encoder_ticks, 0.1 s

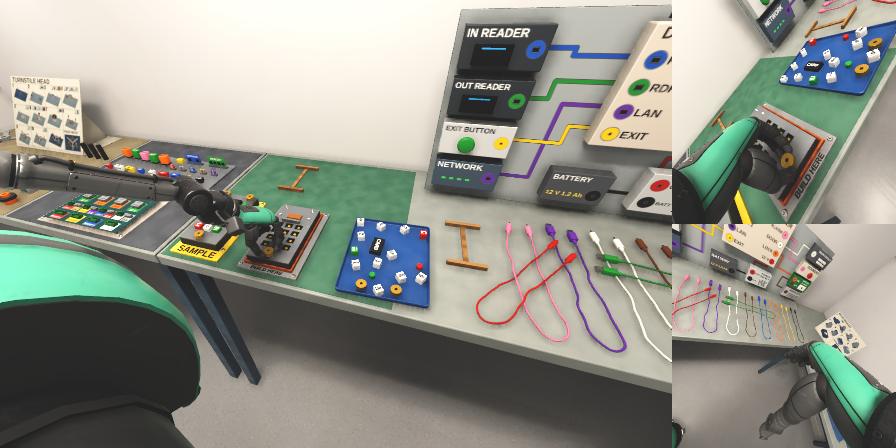R joints 118 106 -67 134 -89 103 -137, 289 -398 362, -1 1 -100, 94 -34 -1, 96, tips 15 -12 123, 21 106 124, 4 106 125, -13 107 122, -28 104 102. L joints 22 108 -51 115 94 -19 2, 388 438 51, -1 -1 -100, -98 19 1, 18, tips 15 -30 124, 24 -64 126, 6 -63 126, -10 -40 66, -21 -39 60. Torso joints 320. Base. Camera 97 46 504, 64 43 -64, 54 -84 -3
3392,3255,1285,3568,1037,3222,491,96,15,-12,123,21,106,124,4,106,125,-13,107,122,-28,104,102,2296,3281,1470,3356,3114,1837,2076,18,15,-30,124,24,-64,126,6,-63,126,-10,-40,66,-21,-39,60,320,0,0,2048

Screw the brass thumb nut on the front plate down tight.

3392,3256,1284,3568,1037,3222,490,96,15,-12,123,21,106,124,4,106,125,-13,107,122,-28,104,102,2295,3281,1471,3358,3104,1839,2088,0,17,-47,118,23,-52,122,6,-55,121,-10,-40,63,-20,-39,57,320,0,0,2048
